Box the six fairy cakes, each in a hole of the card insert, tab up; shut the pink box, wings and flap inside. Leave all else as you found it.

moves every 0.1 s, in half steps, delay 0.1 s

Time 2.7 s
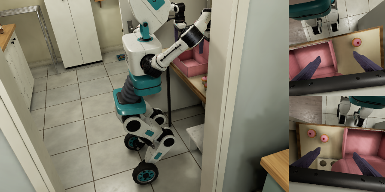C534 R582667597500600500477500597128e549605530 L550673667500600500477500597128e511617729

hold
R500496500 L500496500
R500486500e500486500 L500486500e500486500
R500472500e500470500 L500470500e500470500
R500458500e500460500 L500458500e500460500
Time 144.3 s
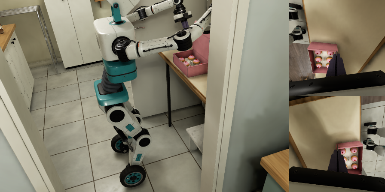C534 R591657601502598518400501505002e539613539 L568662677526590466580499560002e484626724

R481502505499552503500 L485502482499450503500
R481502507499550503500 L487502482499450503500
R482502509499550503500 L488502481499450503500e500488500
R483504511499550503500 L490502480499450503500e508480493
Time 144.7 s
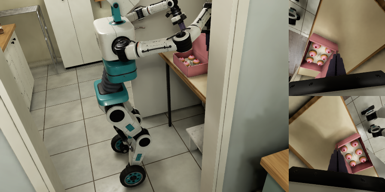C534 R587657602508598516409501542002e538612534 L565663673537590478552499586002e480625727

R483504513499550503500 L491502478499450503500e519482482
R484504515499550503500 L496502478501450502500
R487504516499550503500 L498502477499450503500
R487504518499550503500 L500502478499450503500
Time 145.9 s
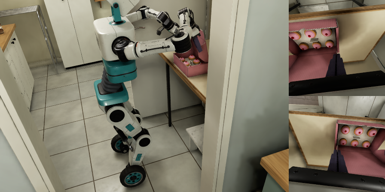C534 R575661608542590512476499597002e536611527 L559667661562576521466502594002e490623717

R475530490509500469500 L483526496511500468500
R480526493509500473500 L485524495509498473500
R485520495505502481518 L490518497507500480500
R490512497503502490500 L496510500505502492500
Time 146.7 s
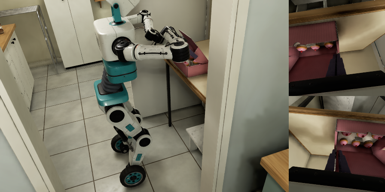C534 R568668606567571519475497597020e533618519 L554673660582551525470501595002e490629717

R465458492498498501500
R457442499493488503500
R456436508485476506500
R464438522479462508500
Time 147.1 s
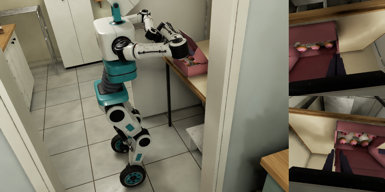C534 R562660605566573520472499596020e532612518 L554673660582552525470501595002e490629717

R473444530474454510500
R478444532472452511500
R479446534473450508540
R481448535473450508540
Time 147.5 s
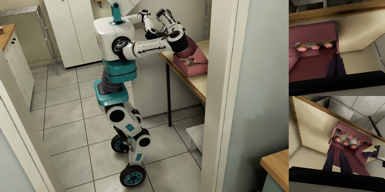C534 R555647611553581525442513581020e531604521 L554673660582552525470501595002e490629717

R486452537473452508540
R502462544473450508540e509470557
R517474551473450508540
R527480554473452508540 L500502500
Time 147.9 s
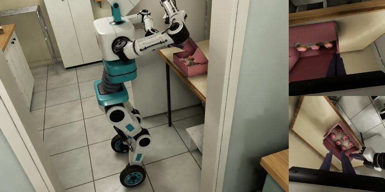C534 R552636619538589525416522550041e533598531 L554673660582552525470501595002e490629717

R530482555473452508536
R532482554473450508500
R533480554473450508500
R533480552474454506500
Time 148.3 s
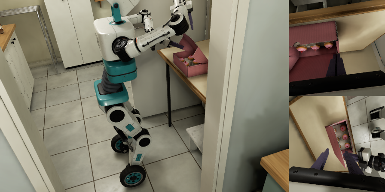C534 R558632632522596517403521510070e535594550 L554673660582551525470501595002e490629717

R531484548476458505500
R530504538484468502500
R529524525489478500500
R524540512496490500500
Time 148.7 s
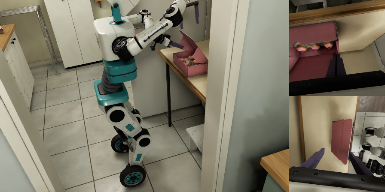C534 R564629642513599506404514476096e531592573 L554673660582551525470501595002e491629717

R510546505498498501500
R490544495499500503500e514516480
R473540491498500507500
R471544492497502510500
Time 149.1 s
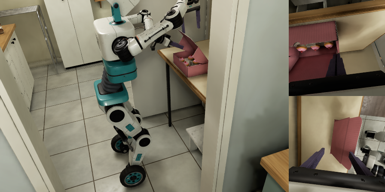C534 R566638643511599503405512471096e532596575 L554673660582551525470501595002e490629717

R478552493497500510500
R488556496497500510500
R497556499497500510500
R507552502497500510500
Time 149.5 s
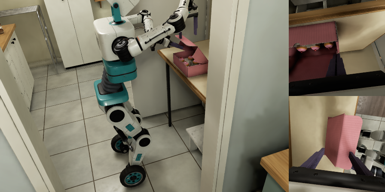C534 R561648642504600501404504471096e535602573 L554674660582551525470501595002e491629717

R514546503497500508500
R514530503
hold
hold
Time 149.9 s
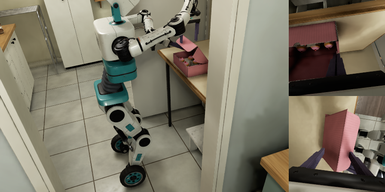C534 R562656642497600499404497471096e536607576 L554674660582551525470501595002e490629717

hold
R502496499 L500500500500498500518
R499488498502502495500
R497482499503502492500 L500500500500500500500
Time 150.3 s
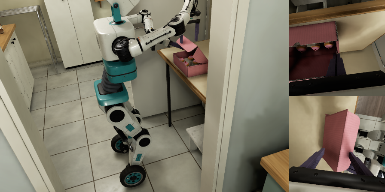C534 R562656642497600499404497471096e536606576 L554674660582552525470501595002e491629717

R497482499502500493500 L496502500
R500490500 L478508493
L461512493
L458508520493502505500
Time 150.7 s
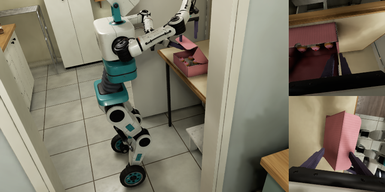C534 R561653642501600500404501471096e536605574 L552674659582552525470501595020e491630716

L465504554486504509480
L489502577477508513500e389480600
R500504500 L517502579472510517500
R490516497501500502500 L554504557467512521500
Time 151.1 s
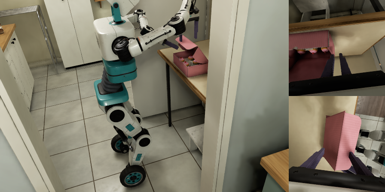C534 R562653642501600500404501471096e536604574 L546675669579559517473509596010e476629730

R481532495500500504500 L584508530464512522500
R478540493498500505500 L600508515463512521500
R476542494 L600508511463514521500
R478544493500500504500e506518483 L599508507463514521500
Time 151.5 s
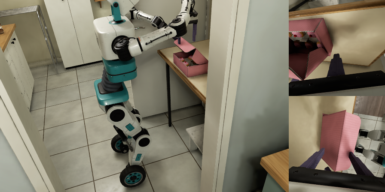C534 R558658641498600499404498471096e537607571 L562677678569572493478530593000e464626738

R483540496500500506500 L597510497463512521500
R492524497 L584516463465512520500
R497508499498500501500 L567524429467512519500e575522439
L543530406472510517500
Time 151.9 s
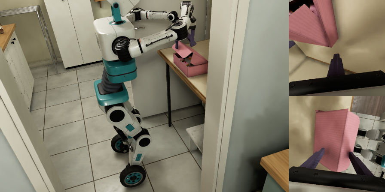C534 R554665640495600499404495471096e539611569 L582679676556576466480552583000e476629730

L527530398477508513500
L513528401481508512500
L505522419484506508500
L493512447
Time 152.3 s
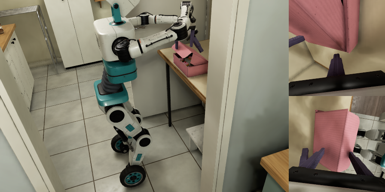C534 R554665640495600498404494471096e538611570 L589685656544573449479564574000e489636717

R503504501500500500500 L482506475496502501500
R504514500500500504500 L484502491
R507526502498500507500
R512532504
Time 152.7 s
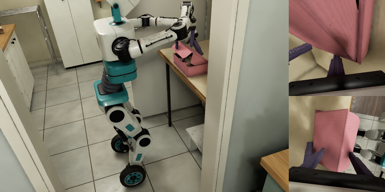C534 R554666640493600498405492471096e538612570 L587686649542572445479567571000e490638716

R517532504
R521532505502500493500
R522532507504500488500
R514530503504500483500e506504476
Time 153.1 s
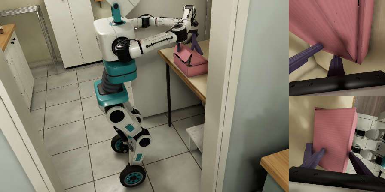C534 R557672641492600498405491471097e539615572 L587686649542572445479567571000e490638716

R506528500505500479500e507500467
R502524499507500478500e506498466
R497518499506500483500
R485502495503500490500
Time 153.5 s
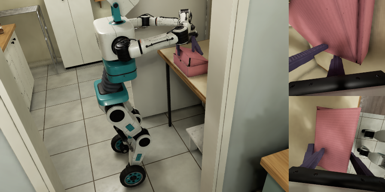C534 R558677641506600502405506471097e540615566 L587686648542572444479567571000e490637716

R473488491
R459476488498500505500
R452472486497500514500
R455484489495500515500
